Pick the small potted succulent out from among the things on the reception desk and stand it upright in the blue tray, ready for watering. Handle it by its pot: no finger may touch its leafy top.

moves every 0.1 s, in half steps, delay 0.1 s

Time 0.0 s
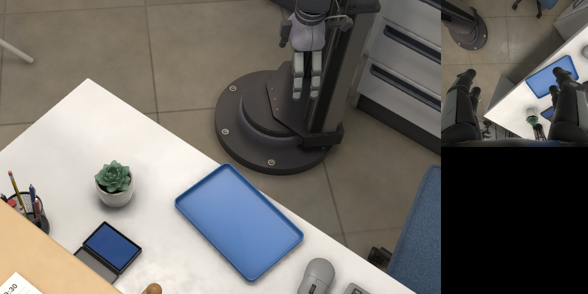C555 R556764483500600500514500401126t518426647i518574647m482574647r482426647e559702508

hold
R489500497497496503500
R470500496496492507500
R449498491493486513500
R434498487490480515500
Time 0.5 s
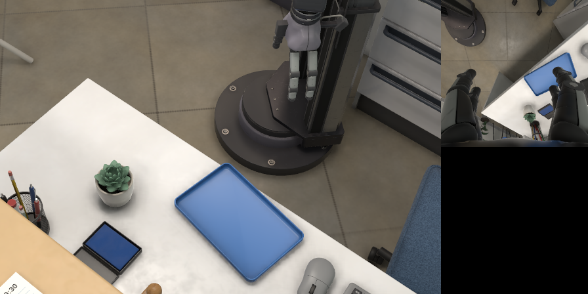C555 R552764483497600498518498402126t518426647i518574647m482574647r482426647e557702509

R421494485487476518500
R414492484486474523500
R410490482486474523500
R410488482486474523500
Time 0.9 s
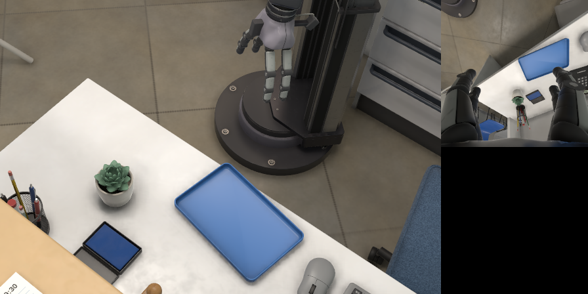C555 R537763479486598488534493406126t518426647i518574647m482574647r482426647e549702511

R410484482486474523500
R408480484484474524500
R407478482484474524500
R407476482486474523500
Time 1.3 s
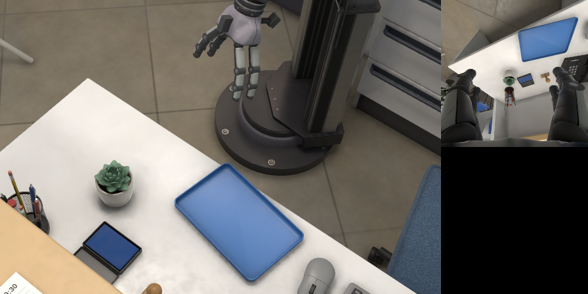C555 R514759474473592471555490417126t518426647i518574647m482574647r482426647e539702515

R410476482486474523500
R408474484486474523500
R408472484486474523500
R410468482486474523500
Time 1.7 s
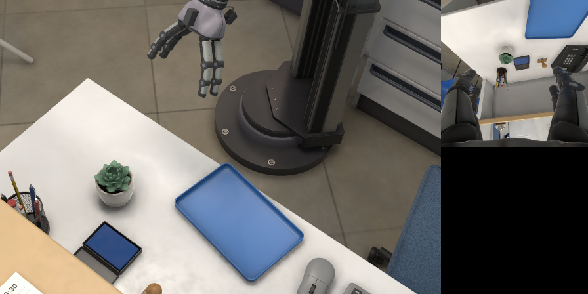C555 R494753469466583456572492431126t518426647i518574647m482574647r482426647e525702519

R414468484486476523500
R425472487489478520500
R438476488490482515500
R452482491491488511500
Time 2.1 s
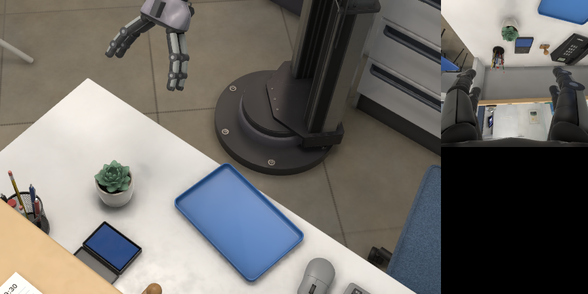C555 R476747465464573442584498446126t518426647i518574647m482574647r482426647e511702523

R470488496494492508500
hold
hold
R500500500
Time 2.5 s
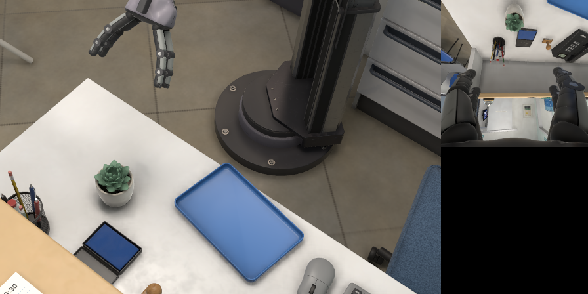C555 R471745464464569438587500450126t518426647i518574647m482574647r482426647e505702524

R500502500
R500508500e500510500
R500516500e500518500
R500526500e500526500
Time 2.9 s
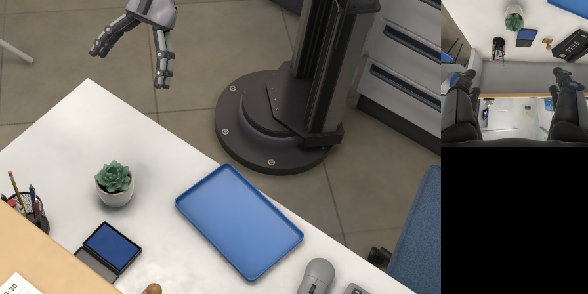C555 R471746464464569438586500450126t518426647i518574647m482574647r482426647e506703524

R500534500e500534500
R500540500e500540500
R500548500e500542497
R500552500e497544494
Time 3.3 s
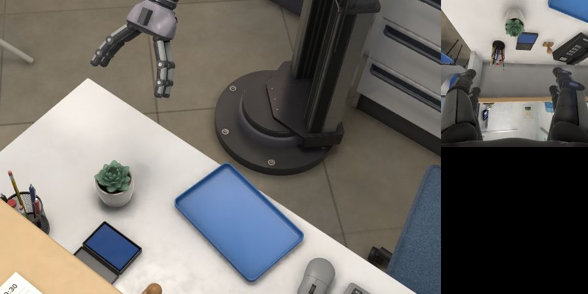C555 R471752464464569438586500450126t518426647i518574647m482574647r482426647e506710524

R501556499e497544494
R500556500e499544496
R500550500e499544499
R500552500e500544500
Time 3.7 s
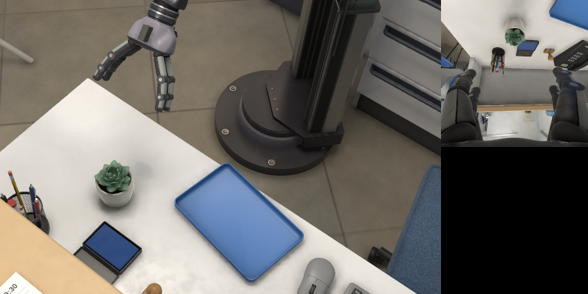C555 R471763464464571439586500450126t518426647i518574647m482574647r482426647e505720523

R500550500e499544499
R500550500e500544500
R500550500e500544500
R500550500e500544500
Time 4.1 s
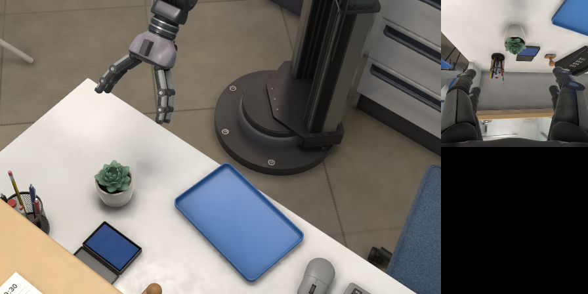C555 R471773464464570439586500450126t518426647i518574647m482574647r482426647e505730523

R500552500e499544499
R500552500e499544499
R500552500e499544499
R500552500e500544500
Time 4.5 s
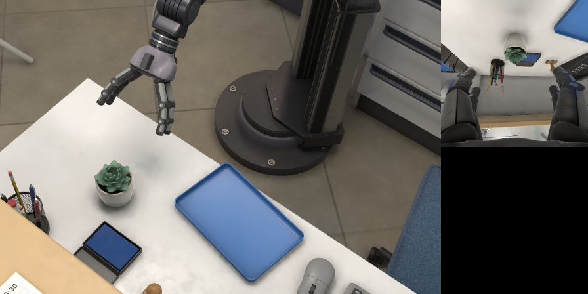C555 R471784464464570439586500450126t518426647i518574647m482574647r482426647e505740523

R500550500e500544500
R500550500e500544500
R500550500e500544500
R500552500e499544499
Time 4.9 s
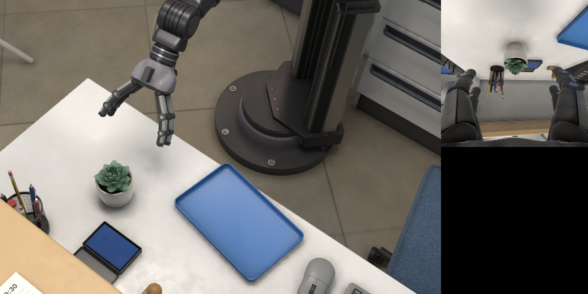C555 R471794464464570439586500450126t518426647i518574647m482574647r482426647e505750523

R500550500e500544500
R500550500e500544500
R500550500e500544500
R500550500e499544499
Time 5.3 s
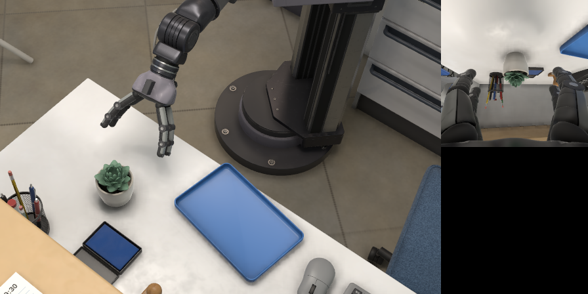C555 R471804464464570439586500450126t518426647i518574647m482574647r482426647e505760523

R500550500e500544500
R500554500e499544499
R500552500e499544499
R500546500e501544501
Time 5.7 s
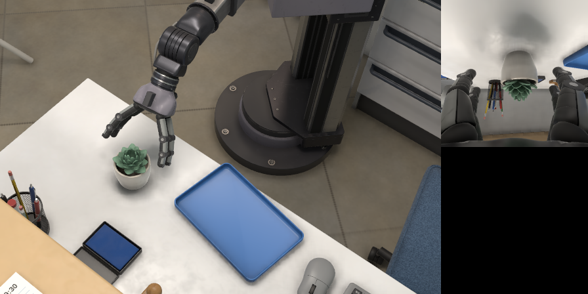C555 R471813464464570439586500450126t518426647i518574647m482574647r482426647e505770523

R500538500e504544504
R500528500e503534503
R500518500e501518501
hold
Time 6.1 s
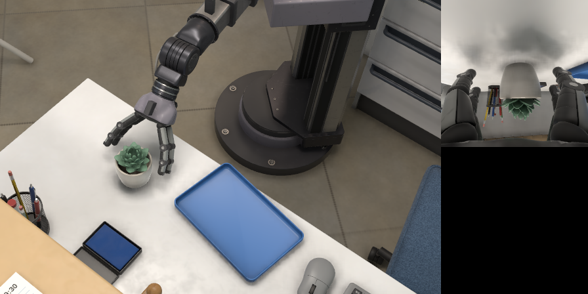C555 R471822464464569438586500450126t518426647i518574647m482574647r482426647e506779524

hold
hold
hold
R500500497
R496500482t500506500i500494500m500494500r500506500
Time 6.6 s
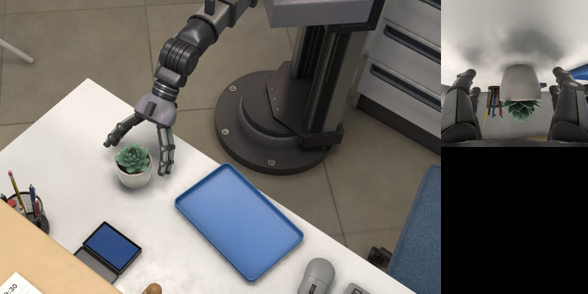C555 R471822464464569438586500450126t518426647i518574647m482574647r482426647e506780524

R493502465500498500500t500512500i500489500m500489500r500511500
R492502463t500511500i500489500m500489500r500511500
R495500475500498500500t500504501i500497501m500497501r500503501
R499500487t500508502i500485503m500485503r500515503
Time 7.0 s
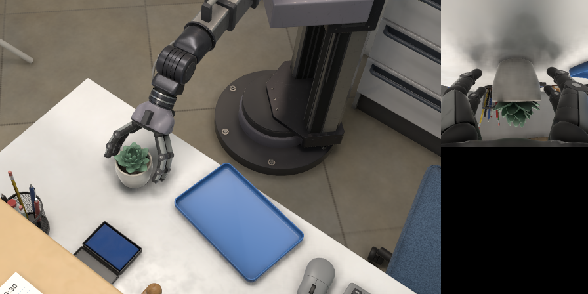C555 R470822457464569437587500451109t518438647i518563647m482563647r482437647e504780518

Rt500499499i500497499m500497499r500503499
Rt500500498i500500498m500500498r500500498
Rt500498499i500504499m500504499r500496499
Rt500511501i500487501m500487501r500513501
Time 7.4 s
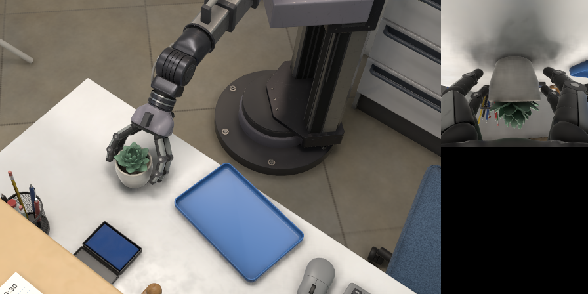C555 R470822456465569437587500451104t518439647i518559647m482559647r482441647e504780517

Rt500504500i500495500m500495500r500505500
Rt500507499i500492499m500492499r500508499
Rt500508499i500493498m500493498r500507498
Ri500490499m500490499r500510499
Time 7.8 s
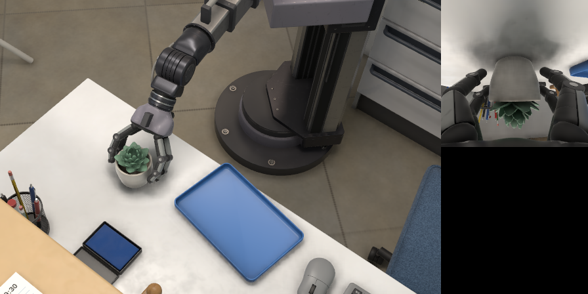C555 R470822456465569437587500451088t518446647i518550647m482550647r482450647e504780517

Rt500508500i500489500m500489500r500511500
Rt500508500i500495500m500499500r500500501
Rt500507500i500495500r500499500
Rt500502500i500501500
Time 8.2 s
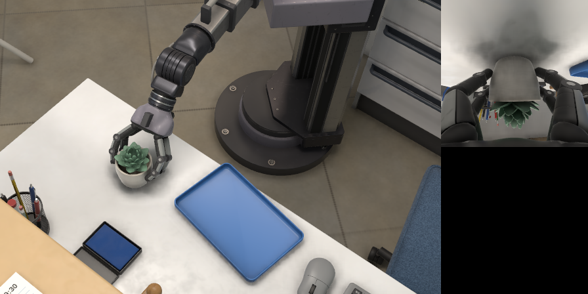C555 R470822456465569437587500451069t518457647i518542647m482546647r482454647e504780517

Rt500505500i500484498m500483499r500517498
Rt500516498i500469493m500467494r500533494
Rt500525495i500459488m500457489r500542490
Rm500460489
Ri500462489
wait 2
R500496500
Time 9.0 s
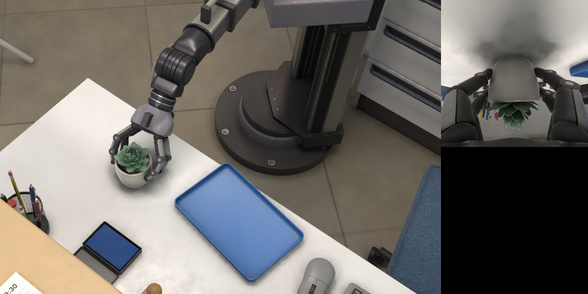C555 R470822456465569437587500451065t519458646i518539646m482543646r482455646e503780517

R500482500e500484500
R500464500e501466501
R499452501e500456503
R500450503e501456504
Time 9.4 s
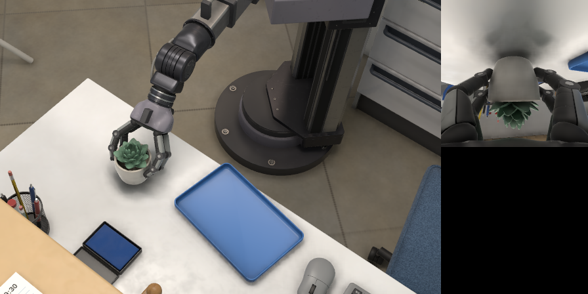C555 R469817456465569437587500451065t519458646i518539646m482543646r482455646e503776517

R501456501e501458501
R501470499e501472499
hold
R500500500
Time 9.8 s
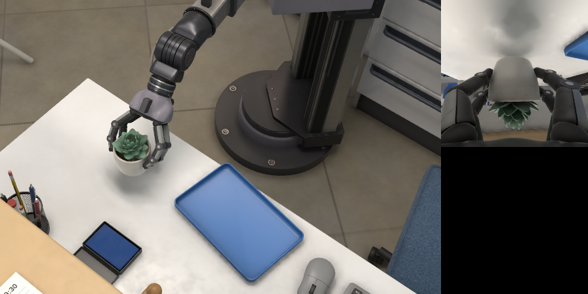C555 R469810456465569437587500451065t519458646i518539646m482543646r482455646e503767517

hold
hold
R514498494500498500500
R531498486500496500500
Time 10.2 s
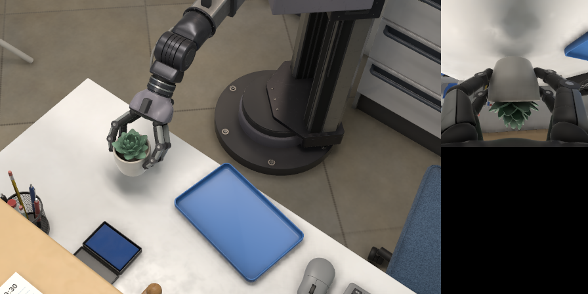C555 R470810456465569437587500451065t519458646i518539646m482543646r482455646e503767517

R550498476500492500500
R561500471500490500500
R578500462500488500500
R589500457500486500500
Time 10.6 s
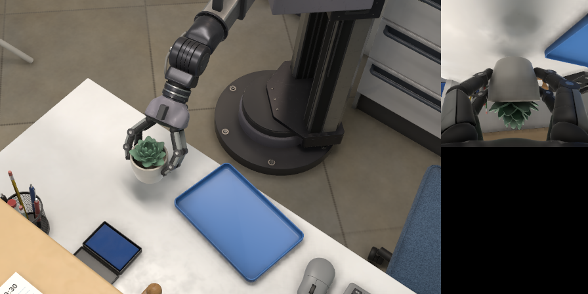C555 R481810451468569435590500456065t519458646i518539646m482543646r482455646e510767514

R594498453500484500500
R592498454500484500500
R595500454500484500500
R591500455500486500500
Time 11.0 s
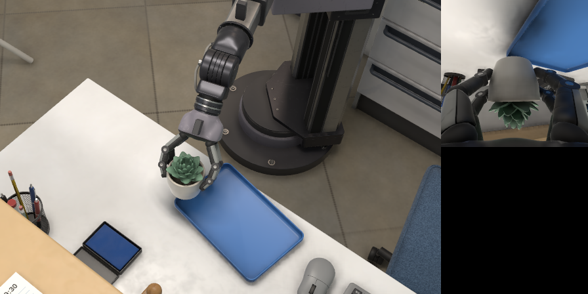C555 R499810442475569432594500465065t519458646i518539646m482543646r482455646e523767507

R587500457499486499500
R580498461499488499500
R568498467500488500500
R554500475500490500500
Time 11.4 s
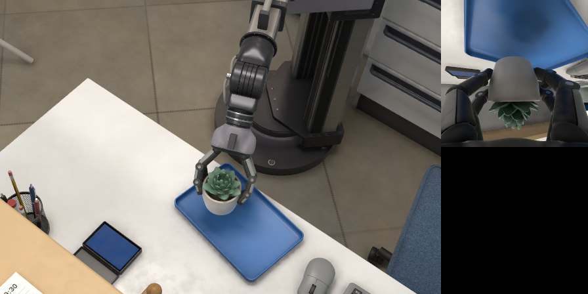C555 R519810433482569430597500475065t519458646i518539646m482543646r482455646e536767500

R541500482
R527500487500496500500
R516498493
R504498499499498499500
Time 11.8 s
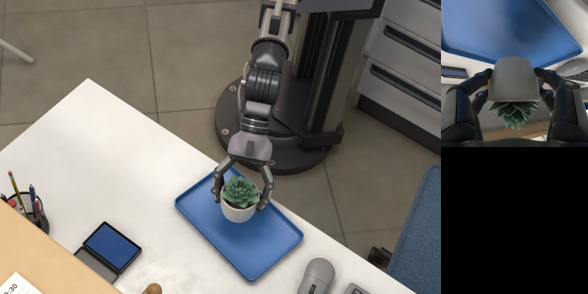C555 R528810429485569430598501480065t519458646i518539646m482543646r482455646e542767497

hold
R499500501
hold
hold
R500504500
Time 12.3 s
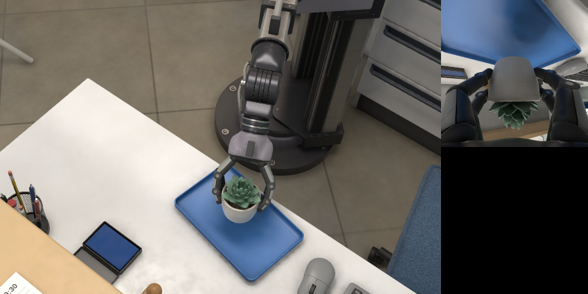C555 R529810428486569429598500480065t519458646i518539646m482543646r482455646e542767497

R500518500e500518500
R500534500e500534500
R500546500e501542499
R500548500e501546499
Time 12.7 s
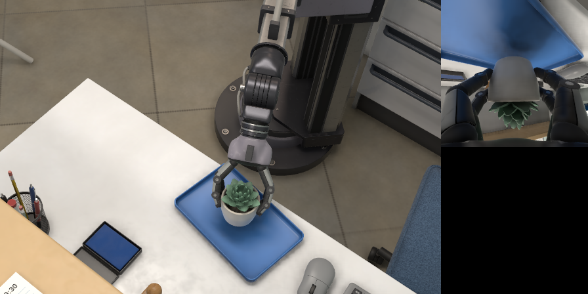C555 R529815428486569429598500480065t519458646i518539646m482543646r482455646e542771497

R501538501e501540501
R500522503500500500500e500524500
hold
hold
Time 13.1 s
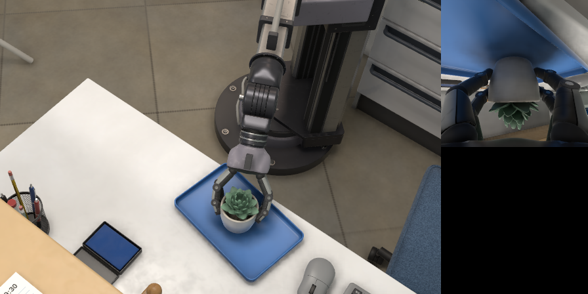C555 R529821428486569429598500480065t519458646i518539646m482543646r482455646e542779497

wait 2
R500502500t500518497i501471493m501469494r501532494
Rt500506499i500490499m500489499r500511499
Rt500499500i500501500m500501500r500499500
Rt500499500i500501500m500501500r500499500
Rt500499500i500502500m500502500r500499500
Rt500498500i500502500m500502500r500499500
Rt500495500i500507500m500505500r500495500
Rt500490500i500514500m500510500r500488500
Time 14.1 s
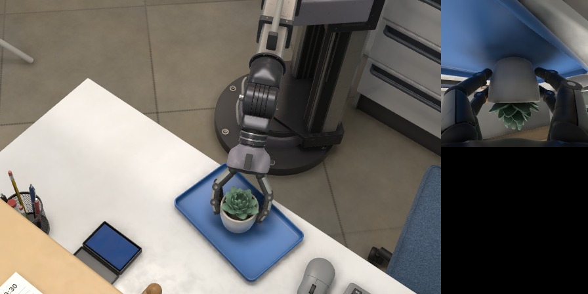C555 R529822429486569429598500480070t519455646i518542646m482546646r482452646e542779497

Rt500490500r500490500
Rr500495500
Rt500498500r500501500
hold
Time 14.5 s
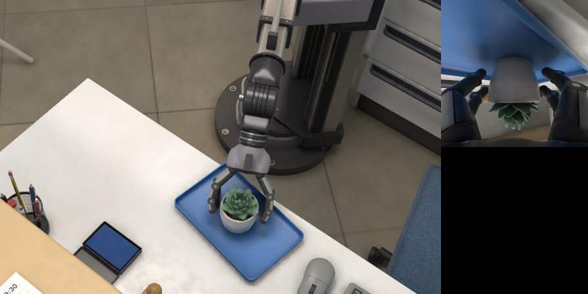C555 R529822429486569429598500480095t519444646i518555646m482555646r482443646e542779497

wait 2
Rt500498500i500502500m500502500r500499500
R503496511499500501500t500497500i500503500m500503500r500497500
R507494527496500501500t500498500i500502500m500502500r500499500
R510490544493500501500t500496500i500505500m500505500r500496500
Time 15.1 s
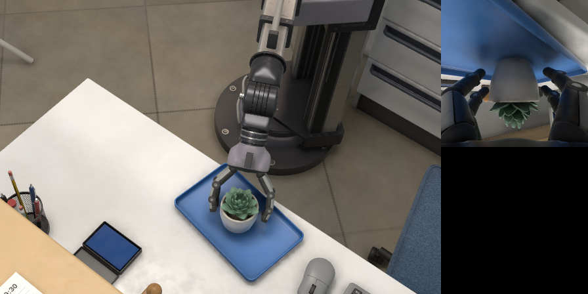C555 R529821430486569429598500480099t519442646i518557646m482557647r482442647e543779498

R511488557491500503500t500499500i500502500m500502500r500499500
R516488571493500501500t500494500i500506500m500506500r500494500
R518490578493500501500t500499500i500501500m500501500r500498500
R515492572494500500500t500494500i500506500m500506500r500493500
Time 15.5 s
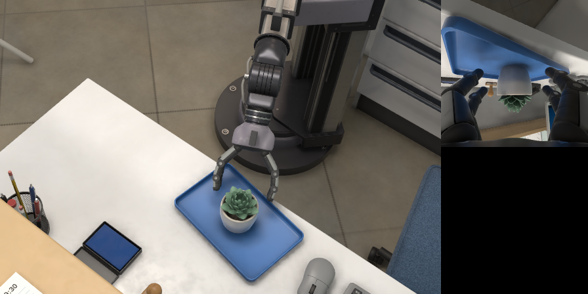C555 R532819443485565425598500480107t519438646i518562647m482562647r482439647e545779511

R512494555496500501500t500495500i500505500m500505500
R507498530
R503500509
hold
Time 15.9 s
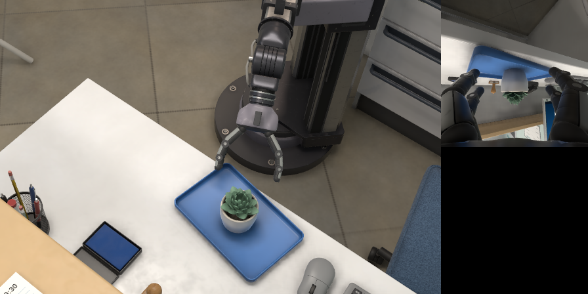C555 R534817453485563424598500480118t519433646i518567646m482567647r482433647e548779525

hold
R500500500
R500492500e499492501
R500476500e499476501
R500458500e499462501
R500446500e499456504
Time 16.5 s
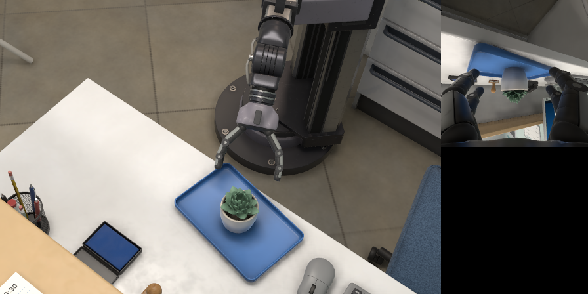C555 R534815453485563424598500480118t519433646i518567646m482567647r482433647e548777525

R500442500e500456506
R500444500e499456504
R500450500e499456501
R500454500e499456499
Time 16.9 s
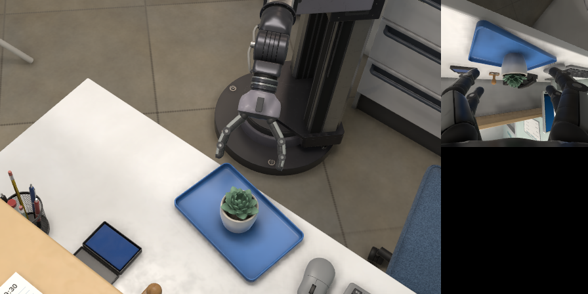C555 R534806453484561422598500480118t519433646i518567646m482567647r482433647e548767525

R500466500e499460496
hold
hold
hold
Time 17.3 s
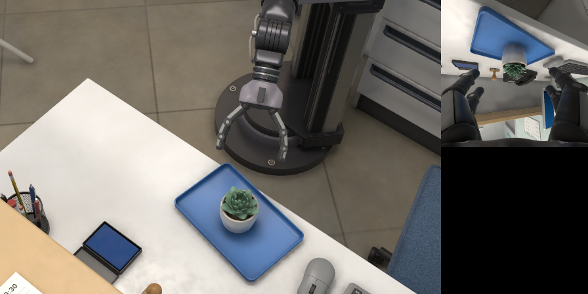C555 R534797453485563424598500480118t519433646i518567646m482567647r482433647e548759525

hold
hold
hold
hold
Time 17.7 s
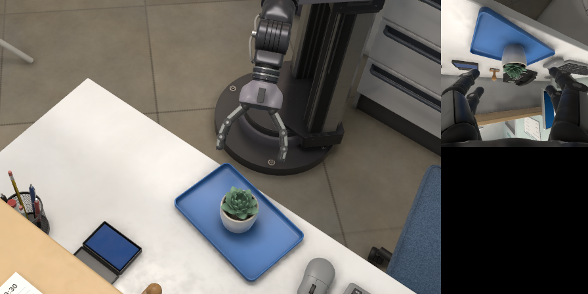C555 R534798453485563424598500480118t519433646i518567646m482567647r482433647e548759525

hold
hold
hold
hold
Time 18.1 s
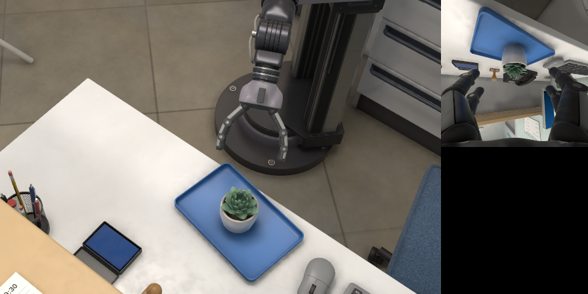C555 R534798453485563424598500480118t519433646i518567646m482567647r482433647e548759525

done
